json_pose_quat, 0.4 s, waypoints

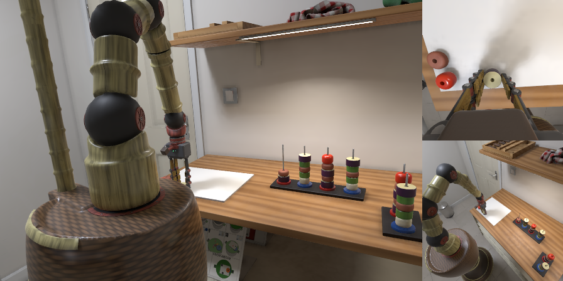R 456 272 33, 1 0 -100, 16 -99 0, 44. Base. Camera -320 -594 482, 73 65 -23, 65 -76 -8
{"arm": {"position": [0.456, 0.272, 0.033], "rotation": [0.001, -0.997, -0.081, -0.004], "gripper": 0.044}, "base": [0.000, 0.000, 0.000]}

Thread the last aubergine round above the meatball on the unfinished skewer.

{"arm": {"position": [0.461, 0.266, 0.059], "gripper": 0.043}}
